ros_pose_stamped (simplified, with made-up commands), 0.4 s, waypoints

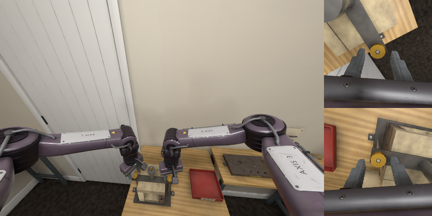R 453 -84 199, 0 0 -100, -9 100 0, 44. L 490 110 200, 0 0 -100, -71 70 0, 44. Base. Camera 147 -9 817, 86 -9 -51, -10 -99 0
right_pose: {position: {x: 0.4528, y: -0.0837, z: 0.1993}, orientation: {x: -0.046, y: 0.999, z: 0.000, w: 0.000}}
right_gripper: {position: 0.0439}
left_pose: {position: {x: 0.4895, y: 0.1096, z: 0.2001}, orientation: {x: 0.385, y: -0.923, z: -0.002, w: 0.001}}
left_gripper: {position: 0.0442}
base: {forward: 0.0000, left: 0.0000, turn_left: 0.000}

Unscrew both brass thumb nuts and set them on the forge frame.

right_pose: {position: {x: 0.4528, y: -0.0837, z: 0.1773}, orientation: {x: -0.049, y: 0.999, z: 0.004, w: -0.001}}
right_gripper: {position: 0.0149}
left_pose: {position: {x: 0.4895, y: 0.1096, z: 0.1761}, orientation: {x: 0.386, y: -0.922, z: 0.002, w: -0.001}}
left_gripper: {position: 0.0152}
base: {forward: 0.0004, left: 0.0004, turn_left: 0.000}
